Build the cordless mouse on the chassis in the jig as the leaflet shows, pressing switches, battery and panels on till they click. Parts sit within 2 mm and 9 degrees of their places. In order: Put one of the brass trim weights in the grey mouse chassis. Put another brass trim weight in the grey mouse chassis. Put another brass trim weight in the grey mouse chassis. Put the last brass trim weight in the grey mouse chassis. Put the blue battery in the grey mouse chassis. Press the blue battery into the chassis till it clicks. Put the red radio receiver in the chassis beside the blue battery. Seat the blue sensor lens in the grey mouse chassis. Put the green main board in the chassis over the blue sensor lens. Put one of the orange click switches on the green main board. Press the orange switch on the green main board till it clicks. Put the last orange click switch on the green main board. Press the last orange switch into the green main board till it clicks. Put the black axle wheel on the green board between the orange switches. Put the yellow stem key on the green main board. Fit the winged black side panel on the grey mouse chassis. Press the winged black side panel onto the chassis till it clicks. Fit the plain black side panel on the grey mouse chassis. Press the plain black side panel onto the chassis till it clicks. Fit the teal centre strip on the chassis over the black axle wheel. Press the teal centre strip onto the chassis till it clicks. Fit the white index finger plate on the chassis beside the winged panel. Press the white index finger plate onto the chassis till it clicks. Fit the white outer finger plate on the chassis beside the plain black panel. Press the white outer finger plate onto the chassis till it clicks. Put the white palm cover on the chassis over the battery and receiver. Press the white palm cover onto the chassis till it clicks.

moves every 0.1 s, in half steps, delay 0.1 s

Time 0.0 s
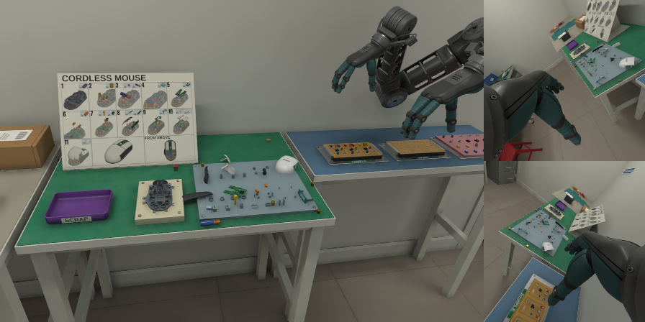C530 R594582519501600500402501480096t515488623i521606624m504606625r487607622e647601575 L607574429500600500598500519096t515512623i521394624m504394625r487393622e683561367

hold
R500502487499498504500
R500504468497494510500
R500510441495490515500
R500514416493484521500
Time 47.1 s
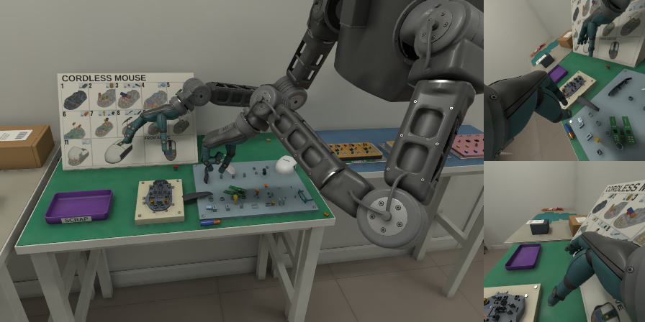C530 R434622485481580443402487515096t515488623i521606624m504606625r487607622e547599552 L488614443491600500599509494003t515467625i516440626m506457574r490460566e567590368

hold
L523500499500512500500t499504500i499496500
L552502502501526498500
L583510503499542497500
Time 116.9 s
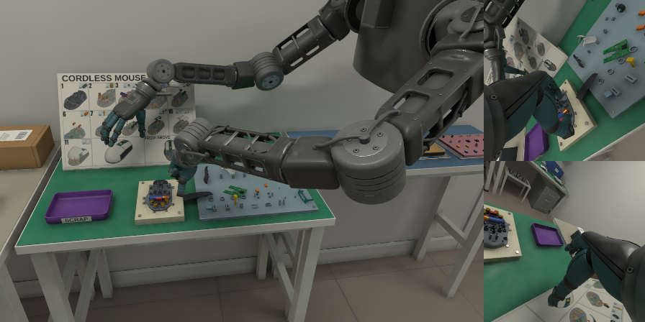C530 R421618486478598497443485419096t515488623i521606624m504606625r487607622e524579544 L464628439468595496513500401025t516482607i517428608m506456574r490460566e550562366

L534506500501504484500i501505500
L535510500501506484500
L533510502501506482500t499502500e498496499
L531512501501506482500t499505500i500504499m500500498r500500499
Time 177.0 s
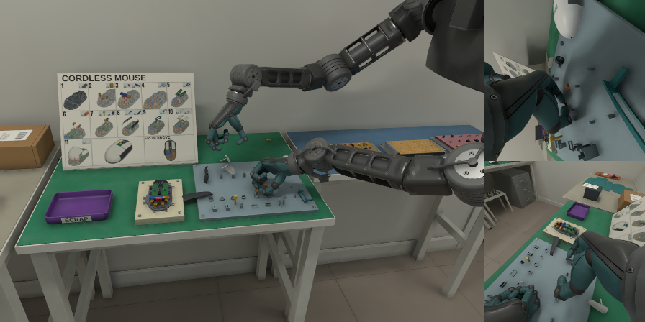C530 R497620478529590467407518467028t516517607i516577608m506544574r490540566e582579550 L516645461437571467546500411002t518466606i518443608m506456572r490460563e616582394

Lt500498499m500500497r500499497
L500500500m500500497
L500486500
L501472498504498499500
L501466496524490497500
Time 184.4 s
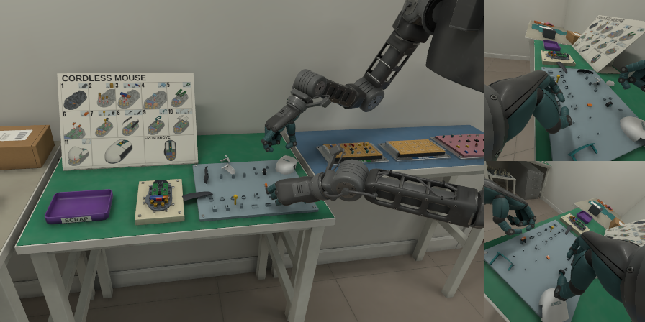C530 R536623487502600491411498455028t516517607i516577608m506544574r490540566e620601561 L533634447489571570598497519005t518468606i518439608m506456574r490460566e644590379

R540476525507502511500e549506511
R528482519504500508500e535504509
R517488512503500505500
hold
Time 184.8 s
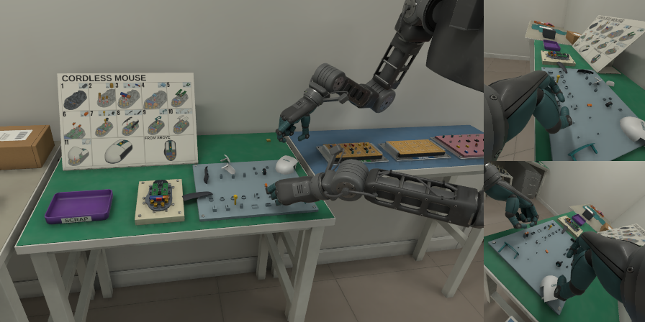C530 R545618492494600495411492456028t516517607i516577608m506544574r490540566e631602564 L533634447489571570598497519005t518468606i518439608m506456574r490460566e644590379

hold
hold
R493500469496506499500t501511500i501489500 L500486500
R486500437492512498500t500503499i500498499 L501468498498500499500
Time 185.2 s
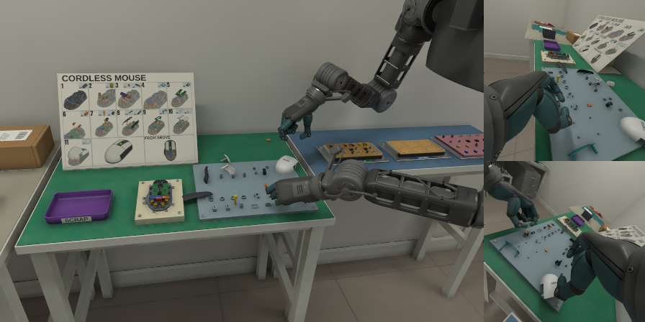C530 R546617493493600496411492456028t516517607i516577608m506544574r490540566e632602565 L533634447489571570598497519005t518468606i518439608m506456574r490460566e644590379

R480504402489518496500t500504500i500496500e458504439 L504440480487502502500
R476510390486522498500t500503500i500499500e435494453 L507422463476506503500
R470518386484522497500t500499500i501495500m500500499r500500499e423488459 L518432441469508505500
R472530389484522497500t501500500m500500501r500500501e424484455 L529458419468508503500
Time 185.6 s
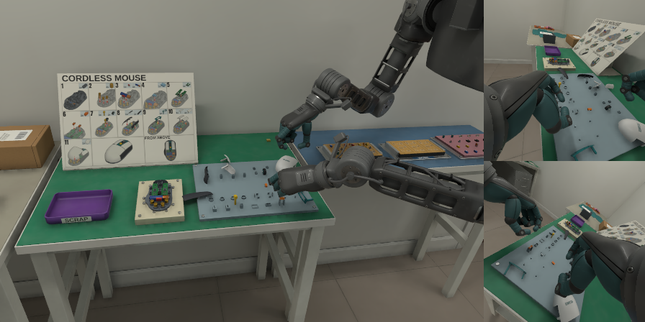C530 R542619476494599490406491467020t516522607i517571608m506544574r490540566e624603554 L534624443489576564599500517005t518468606i518439608m506456574r490460566e644587375

R474548396483522495500t501503500i500496500e431480458 L537480402468508503500
R476564409483522495500t501504500m500500501r500500501e440478463 L537486402470510501500
R480566442489516496500t501504499e454480479 L529488421475508501500
R486558471t500500499e468486494 L521486446479506500500
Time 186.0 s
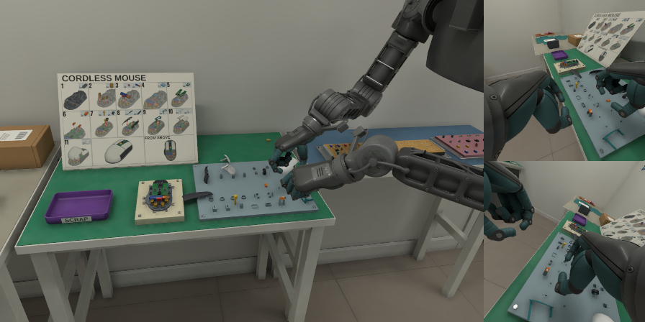C530 R537627454495598480402491483015t517525607i517567608m506543574r490540567e610599545 L541618425490588546599505511005t518468606i518439608m506456574r490460566e650577362

R494536492498502499500t500502499i501496499m500500498r500500498e484492503 L510492474
Rt499499500i500499500m500500499r500500499 L505498491496502499500
Rt500502500i501497499m500500498r500500498
Ri499501500m500500501r500500501
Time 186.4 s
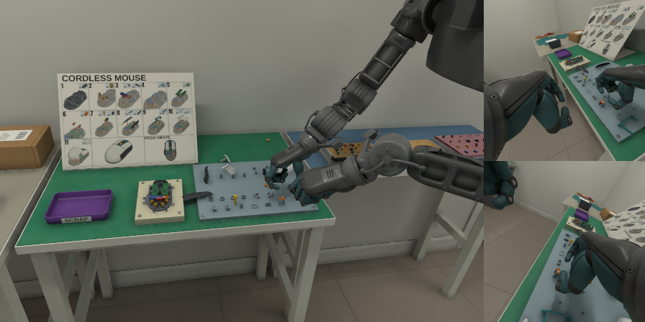C530 R535635451495597478401492487012t517527606i518564607m506543573r490540565e606597544 L544617417492592538600506507005t518468606i518439608m506456574r490460566e652572358

Ri500501500
R501506498497502501500
R502516492496506501500
R503526490496506501500
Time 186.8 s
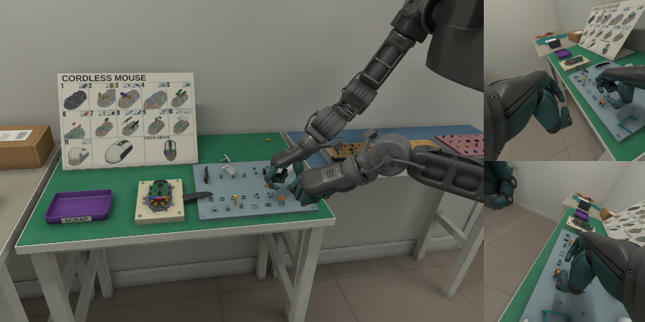C530 R535636450494597477401491488011t517528606i518565607m506543574r490540566e606597544 L544617417492592538600506507005t518468606i518439608m506456574r490460566e652572358

R500530494
R498524499
R497512501
hold
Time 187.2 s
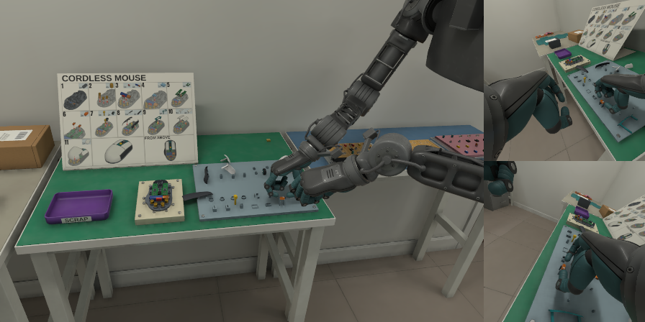C530 R535641449493597476401491490011t517528606i518565608m506543574r490540566e608598543 L544617417492592538600506507005t518468606i518439608m506456574r490460566e652572358

hold
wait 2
R501498498500502500500
hold
hold
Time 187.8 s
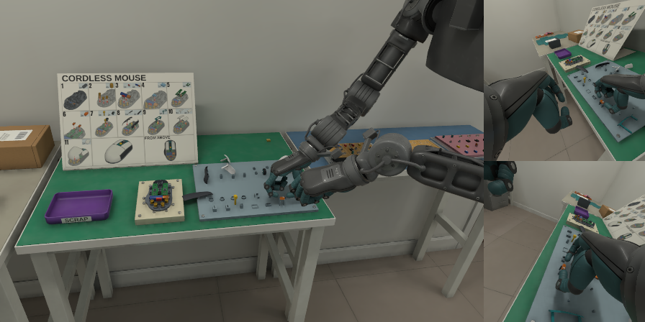C530 R535641449493597476401490491011t517528606i518565608m506543574r490540566e608598543 L544617417492592538600506507005t518468606i518439608m506456574r490460566e652572358

hold
Rt500504500i500495500
hold
Rt500504500
Rt500503500i500495500
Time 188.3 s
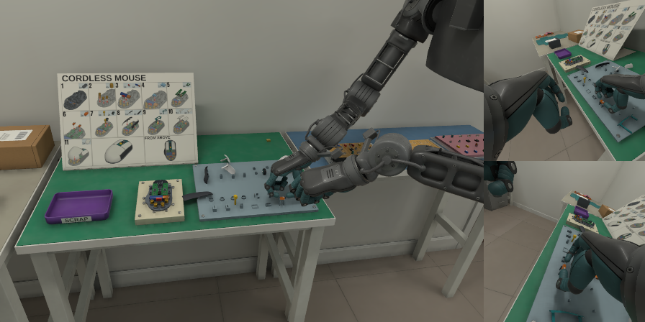C530 R535641449493597476401491491007t517531606i518562608m506543574r490540566e608598542 L544617417492592538600506507005t518468606i518439608m506456574r490460566e652572358

Ri500495500
Rt500502500
Rt500502500i501495500
Rt500499500i500499499
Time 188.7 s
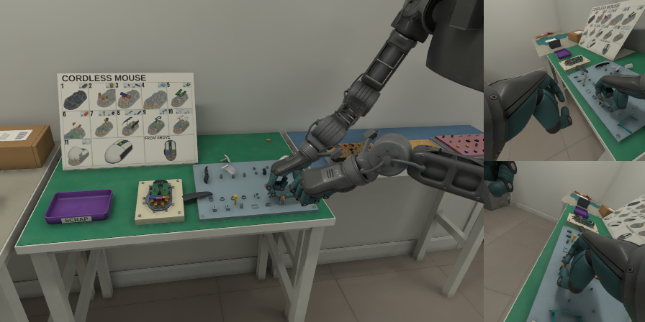C530 R535641449493597476401491491002t517534606i518558608m506543574r490540566e608598542 L544617417492592538600506507005t518468606i518439608m506456574r490460566e652572358

Rt501501499i501497498m500500498r500500498
R500502500m500500497r500500497 L500500500
Rt501503499i501496499m500500497
Rm500500497r500500497
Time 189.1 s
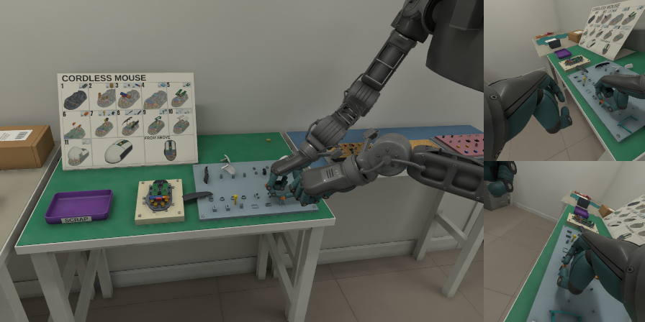C530 R535641449493597476401491491002t518533606i519557608m506543572r490540565e608598542 L544617417492592538600506507005t518468606i518439608m506456574r490460566e652572358

Rm500500497r500500497
Rt500503498m500500497
Rm500500497r500501498
hold
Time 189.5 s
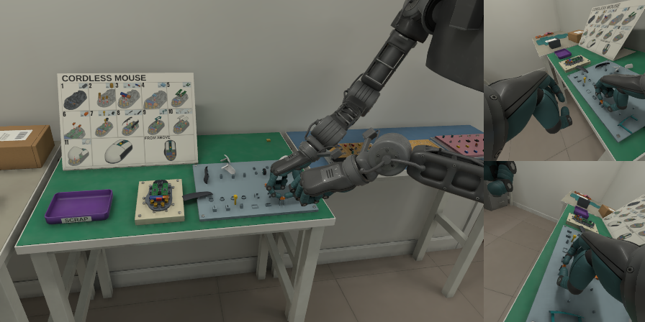C530 R535641449493597476401491491002t518534607i519557609m506543569r490540561e608598542 L544617417492592538600506507005t518468606i518439608m506456574r490460566e652572358

hold
R500498500m500501499r500501499
R500494500
R500492500
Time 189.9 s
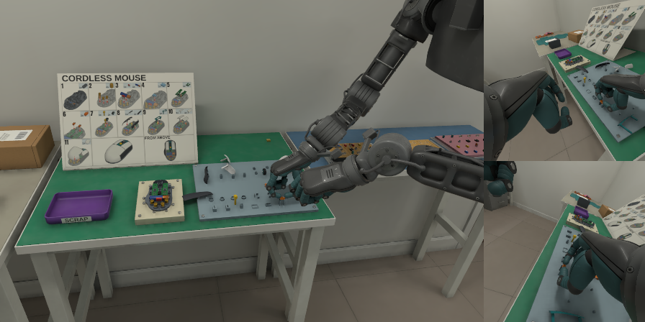C530 R535641449493597476401491491002t518534606i519557609m506544567r490542560e608598542 L544617417492592538600506507005t518468606i518439608m506456574r490460566e652572358

R500492500
hold
hold
hold
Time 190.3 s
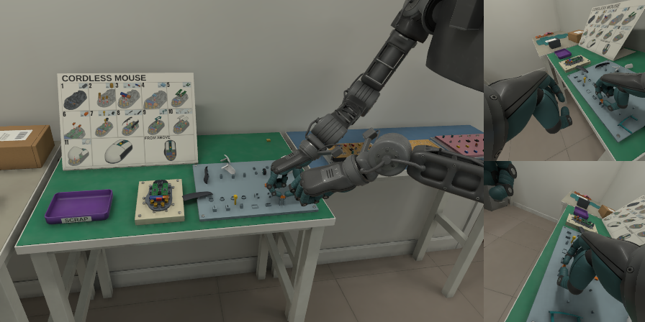C530 R535640449493597476401491491002t518534606i519557609m506544566r490542559e608598542 L544617417492592538600506507005t518468606i518439608m506456574r490460566e652572358

R502486501
R504466499502498501500
R517436499506492502500
R531412495511484504500e480492511
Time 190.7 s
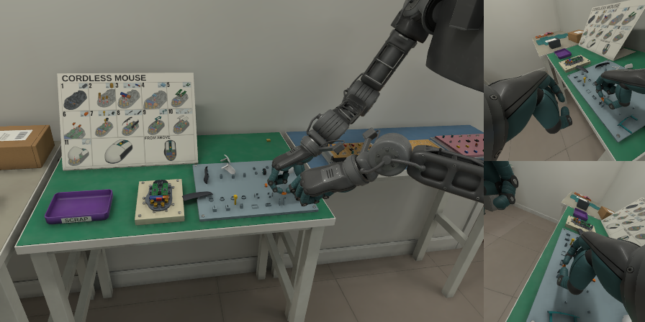C530 R536635449493597477401490490002t518534606i519557609m506544566r490542559e608598542 L544617417492592538600506507005t518468606i518439608m506456574r490460566e652572358

R551408491513480504500e481490509
R569418486515476505500e485494502
R588438481518474503500e495498496
R594460479520472502500e498500493
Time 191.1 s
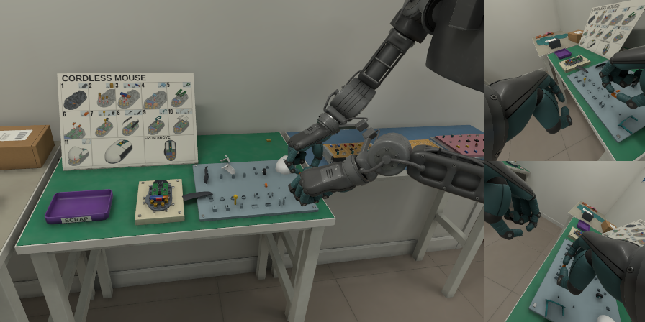C530 R547618447492599485404489475002t518534606i519557609m506544566r490542559e605596544 L544617417492592538600506507005t518468606i518439608m506456574r490460566e652572358

R574492483518474502500
R547518490516476501500
R520522496510486501500
R507510498
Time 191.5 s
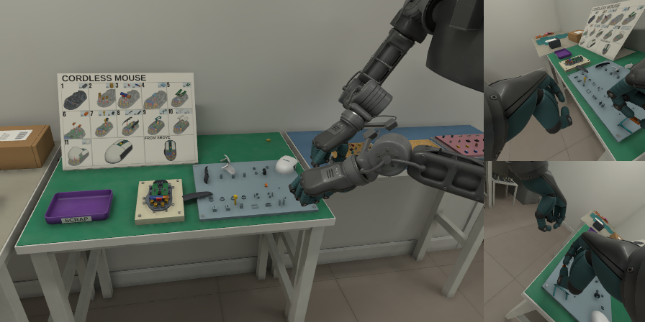C530 R559616445493600495409491459002t518534606i519557609m506544566r490542559e604596543 L544617417492592538600506507005t518468606i518439608m506456574r490460566e652572358

hold
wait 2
B502500499
B510500496
B521500491
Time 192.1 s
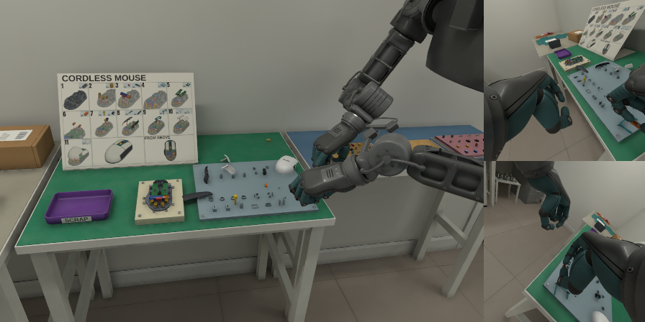C530 R560617445492600496410492457002t518534606i519557609m506544566r490542559e604596543 L544617417492592538600506507005t518468606i518439608m506456574r490460566e652572358

B532500486
B543500482
B552501478
B560502474
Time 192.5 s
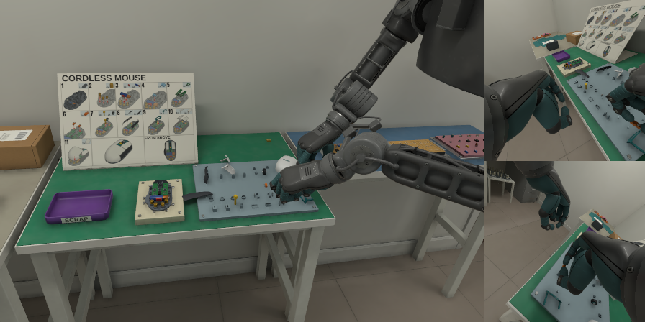C530 R550617446492600496409491459002t518534606i519557609m506544566r490542559e595596543 L533617419493592538600506505005t518468606i518439608m506456574r490460566e636572356

B565503471
B569504470
B572506470
B572508469
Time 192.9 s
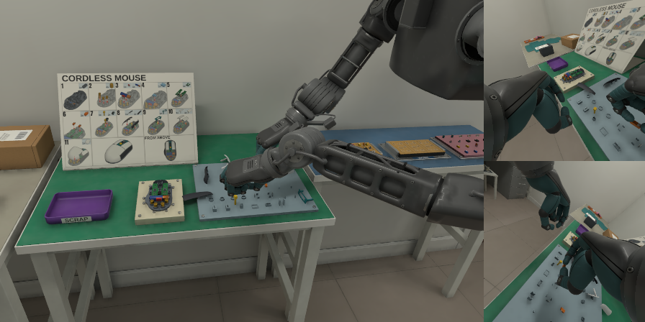C530 R520617450492600497406491467002t518534606i519557609m506544566r490542559e575596543 L500617424496592539600506496005t518468606i518439608m506456574r490460566e601572353

B570509470
B565510471
B559510474
B552510477
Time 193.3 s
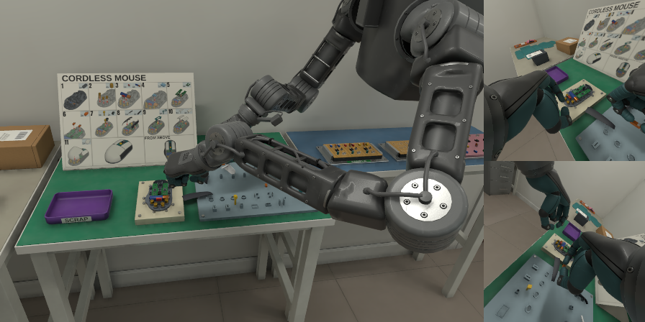C530 R489617453492600498404491475002t518534606i519557609m506544566r490542559e552596542 L467616430500592539599506488005t518468606i518439608m506456574r490460566e562572350

B544509481
B534508485
B524506489
B512503494
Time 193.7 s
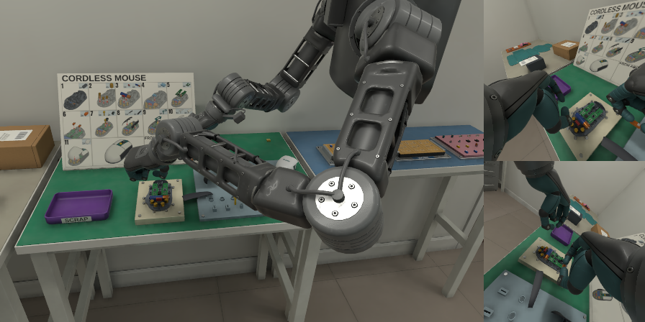C530 R469617456492600498402491481002t518534606i519557609m506544566r490542559e538596541 L446616434502592539598506482005t518468606i518439608m506456574r490460566e537572349

hold
hold
hold
hold
